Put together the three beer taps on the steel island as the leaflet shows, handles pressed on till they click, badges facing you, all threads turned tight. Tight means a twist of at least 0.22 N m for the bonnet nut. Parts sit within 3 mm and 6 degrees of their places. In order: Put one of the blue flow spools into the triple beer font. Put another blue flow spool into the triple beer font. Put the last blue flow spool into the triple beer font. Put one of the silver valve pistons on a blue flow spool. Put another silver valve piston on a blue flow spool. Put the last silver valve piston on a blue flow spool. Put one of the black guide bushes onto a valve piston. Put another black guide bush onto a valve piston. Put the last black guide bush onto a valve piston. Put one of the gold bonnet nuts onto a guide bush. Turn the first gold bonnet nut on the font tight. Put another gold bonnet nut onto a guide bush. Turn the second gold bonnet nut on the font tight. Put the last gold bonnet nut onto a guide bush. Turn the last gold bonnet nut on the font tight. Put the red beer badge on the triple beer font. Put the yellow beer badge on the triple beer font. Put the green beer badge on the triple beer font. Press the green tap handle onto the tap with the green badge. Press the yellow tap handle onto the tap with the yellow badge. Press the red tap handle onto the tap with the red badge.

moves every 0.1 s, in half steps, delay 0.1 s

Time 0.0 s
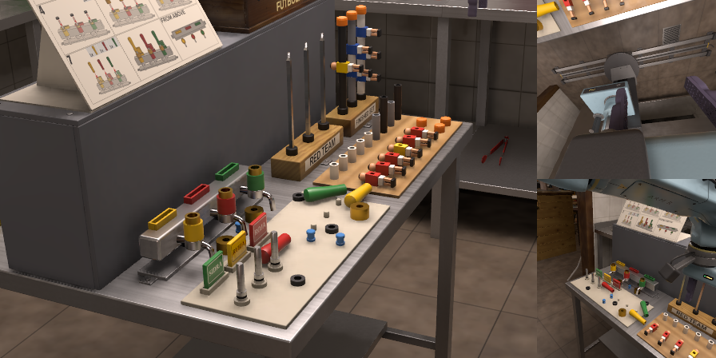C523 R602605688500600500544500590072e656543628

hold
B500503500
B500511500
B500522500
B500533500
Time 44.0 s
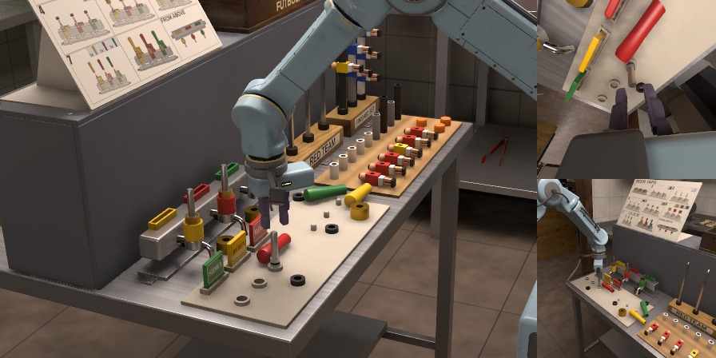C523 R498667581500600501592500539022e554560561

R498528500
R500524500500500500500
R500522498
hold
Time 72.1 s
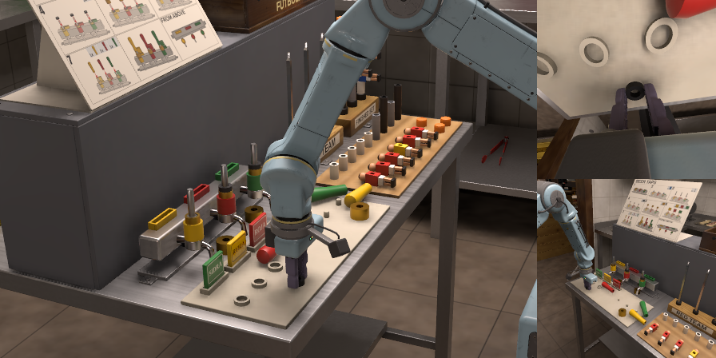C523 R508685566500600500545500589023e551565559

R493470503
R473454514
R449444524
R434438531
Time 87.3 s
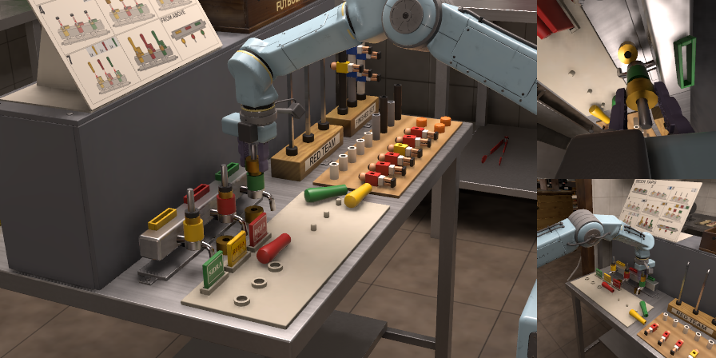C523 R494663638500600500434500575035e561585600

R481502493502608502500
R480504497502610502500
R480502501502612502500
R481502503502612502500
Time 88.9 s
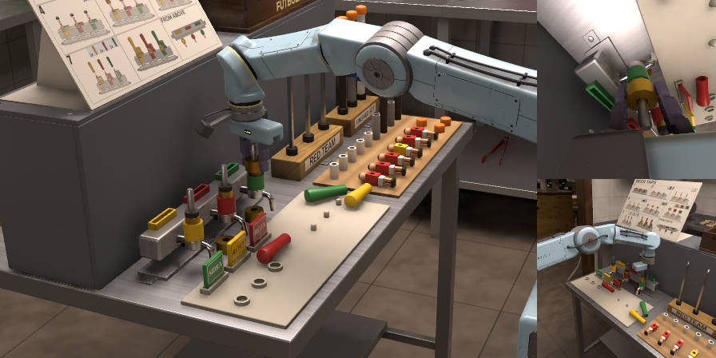C523 R489664645500600499565500424035e550599594

hold
R492498499500500500511
R490496498
hold
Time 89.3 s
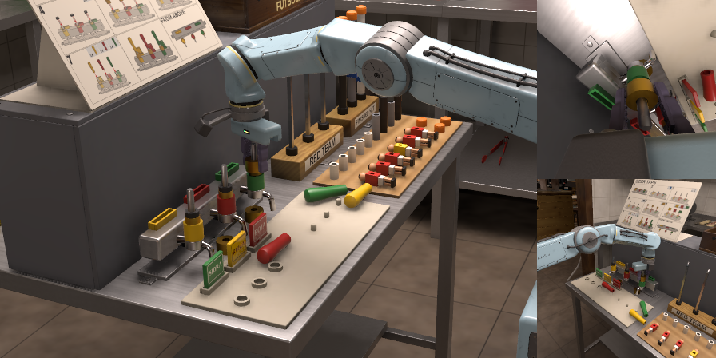C523 R488663645500600499564500423038e550600594

R500502500500494498500
R496500497500458500500
R490500490500418500500
R490498486500398500500
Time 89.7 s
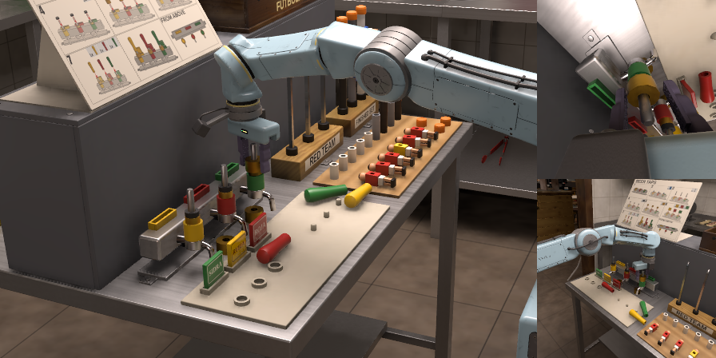C523 R487663644500600499579500439046e550601594

R493500483500390500500
R499500482500390500500
R503500480500388500500
R507500483500390498500
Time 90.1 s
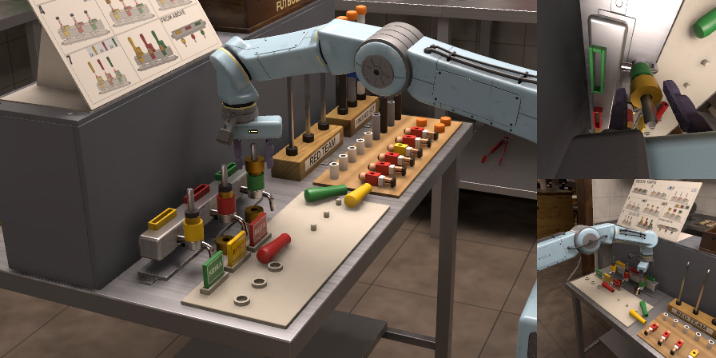C523 R486663640500600500599500516046e551596593

R509502483500390498500
R513500484500388500500e520462512
R517500487500390500500
R519498493500388500500
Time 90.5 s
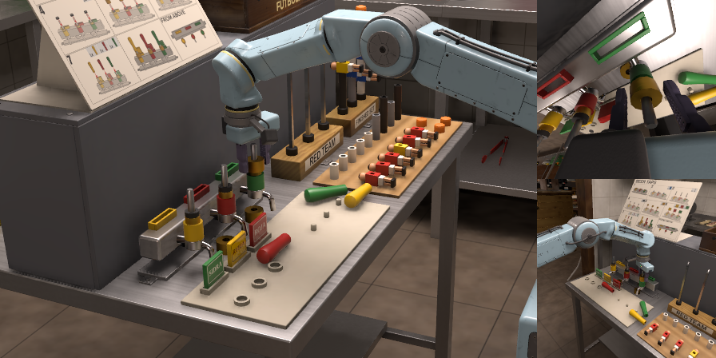C523 R488663637500600500554500584046e555588595

R519500495498390498500
R520500501498390498500
R518500503500392500500
R517500507500392500500
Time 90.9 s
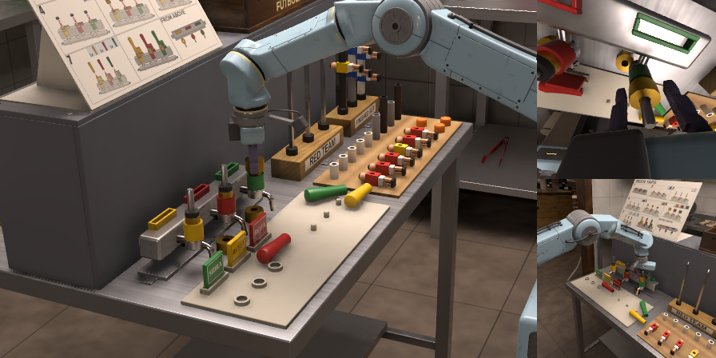C523 R492663636500600500475500597046e559585598

R516500511500392500500
R514502515498394500500e523506530
R511500516498398500500e521510530
R507502517500398500500e519516530
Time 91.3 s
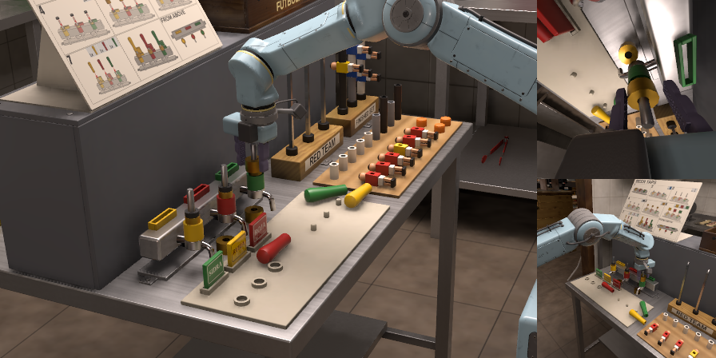C523 R495663639500600500413500550046e564585604

R501502516500394500500e522530538
R500500514498412500500e522536538
R498500512500452500500e512524522
Re503508505
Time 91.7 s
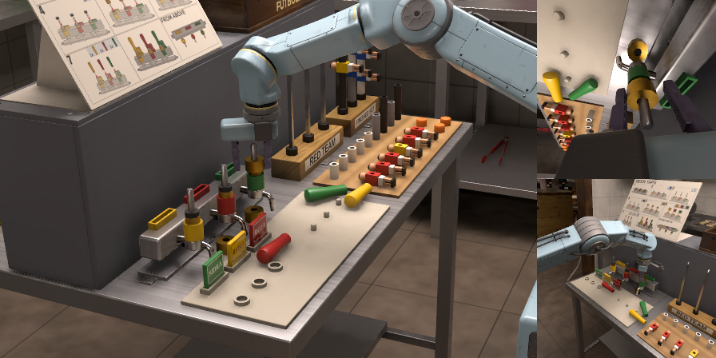C523 R496663642500600500401500484046e568591611

hold
hold
R498500498500500500480
hold
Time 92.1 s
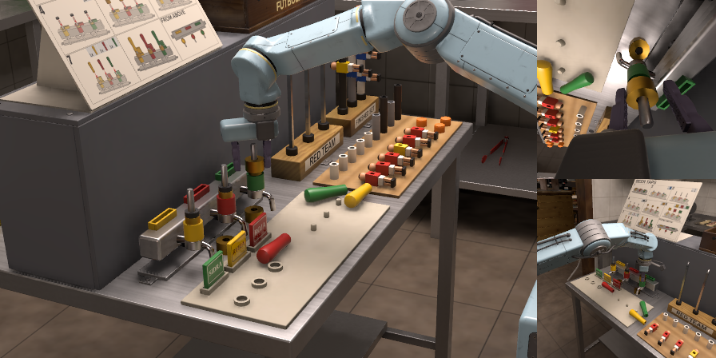C523 R496663642500600500402500482046e568591611

R498502498
R499502496498508500500
R498502489498544500500e487484480
R498502486500582500500e476468461
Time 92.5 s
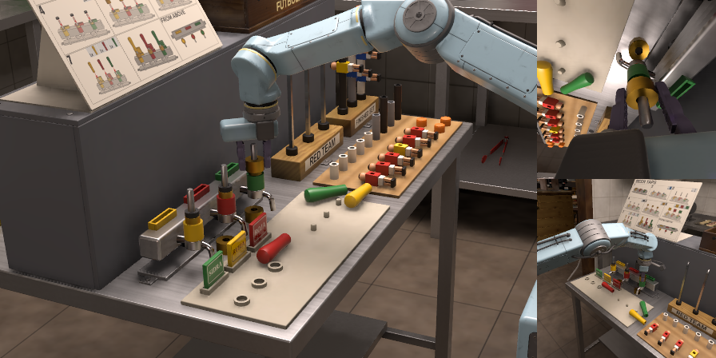C523 R496663642500600500401500488036e567590609

R495500483500602500500e476472461
R493500483500606500500
R488500486502604500500
R486500487502606500500
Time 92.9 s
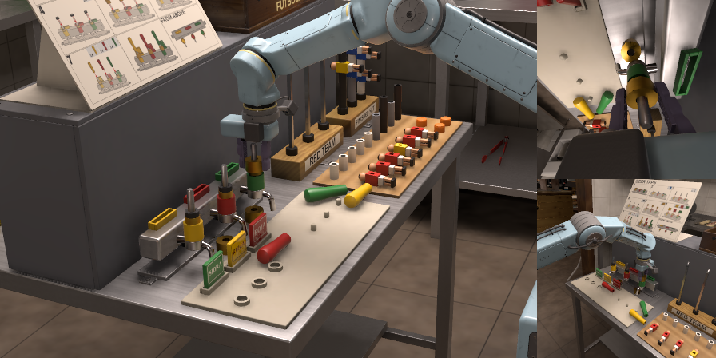C523 R495663639500600499419501558036e562585603

R484500489502606500500
R483500493502606500500
R480500497502610500500
R480500499502612500500
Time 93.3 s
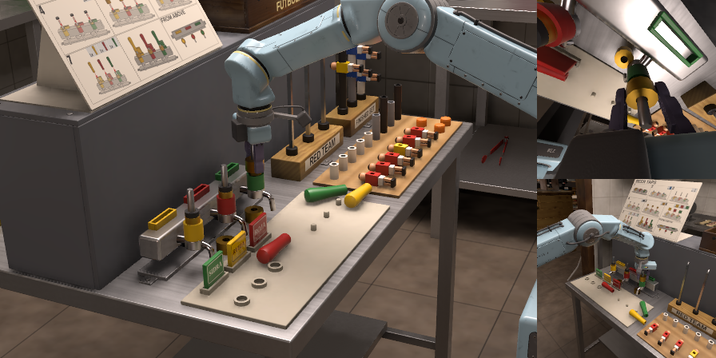C523 R492663637500600499484501599036e558586598

R479500502502614500500
R481498507502614500500
R484498509502612500500
R486498512502612500500
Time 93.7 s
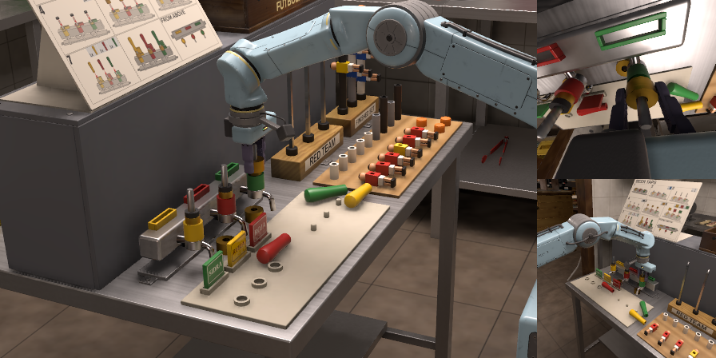C523 R488664638500600499563501578036e554591595

R489498514502614500500
R493498515502612498500
R495498515502614498500
R499498516502612498500
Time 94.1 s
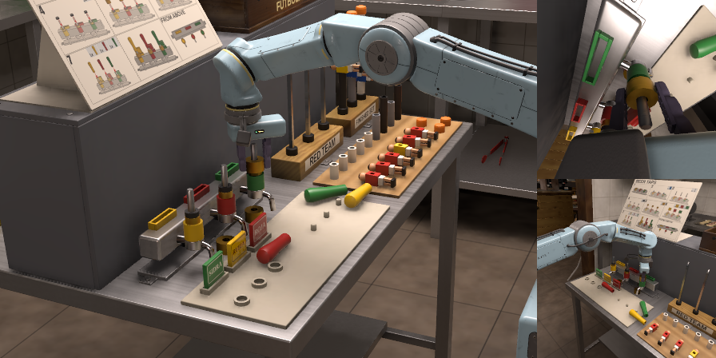C523 R487664641500600499600500505036e551597594

R504498515502612498500
R506498513502608500500
R507498509500588500500
R504498503500544500500
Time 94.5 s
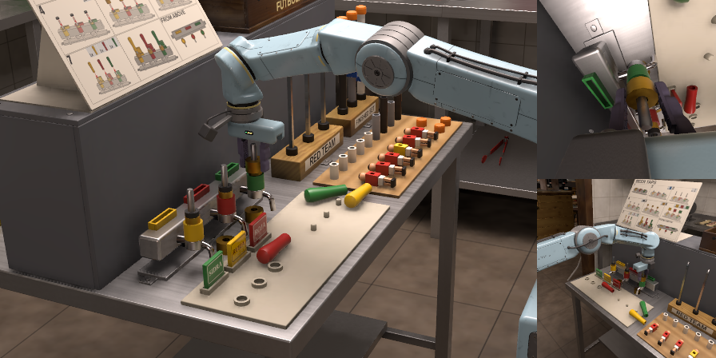C523 R488664644500600500573500431036e551599594

R500498500500514500500
hold
hold
R496498499500500500510
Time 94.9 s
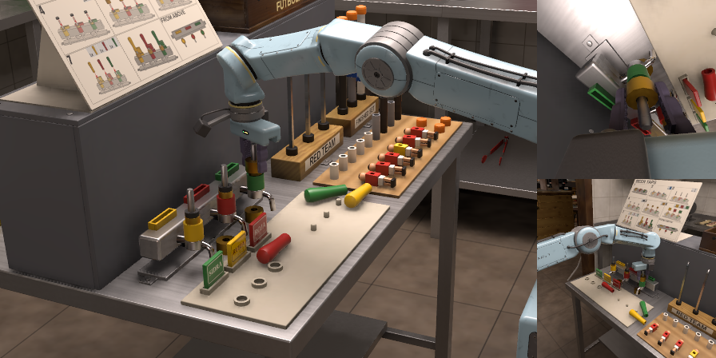C523 R488664645500600500564500423036e551599594

R496498501
hold
R500502500500492500500
R497500495500456500500
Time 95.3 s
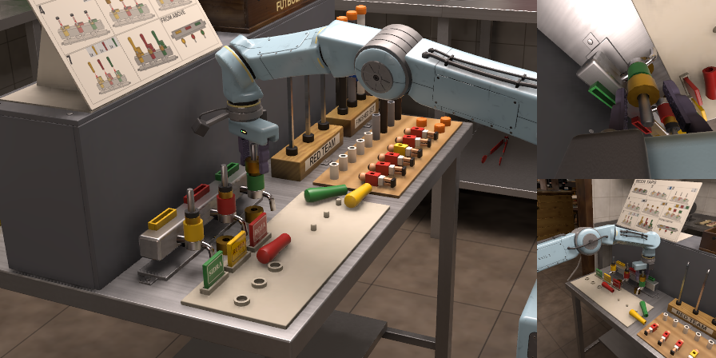C523 R488664645500600500565500424046e550600594

R490500490500414500500
R490500486500394500500
R495502483500392498500
R499500482500390498500
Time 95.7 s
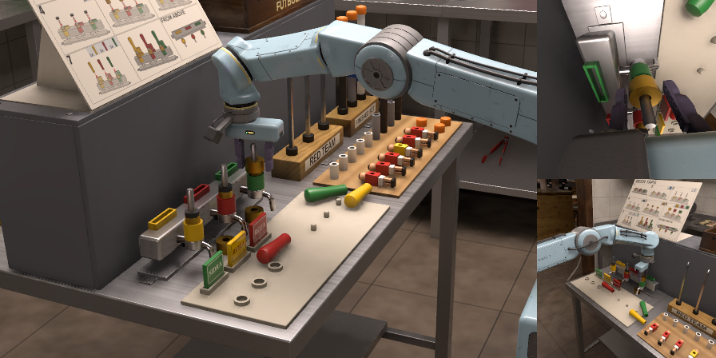C523 R486664642500600500599500485046e550599594

R501500480500388500500
R507498483500390500500
R511498484500390500500e517464509
R513500486498386500500e520470514
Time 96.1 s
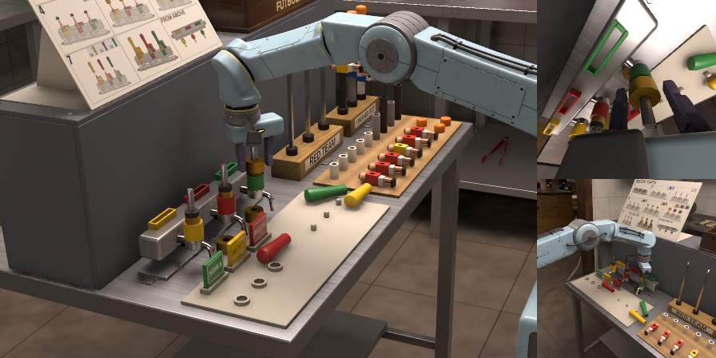C523 R487664638500600500577500564046e553592594

R516500489500388500500e520470516
R518500491500388500500
R519500495500388500500
R520500501500390498500
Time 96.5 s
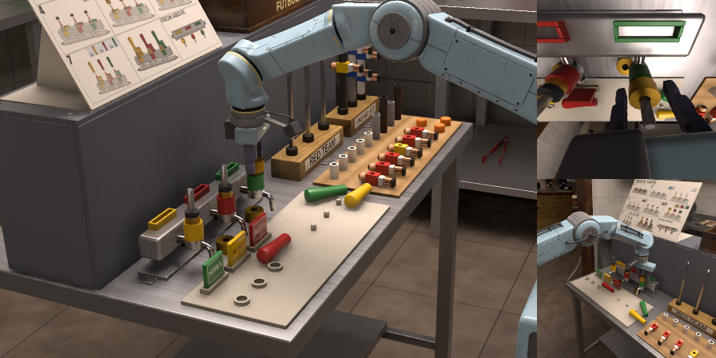C523 R491664636500600500504500600046e558586597

R520500503500394500500
R517500507500396500500
R516500511498394500500
R512502514498394500500e522506526
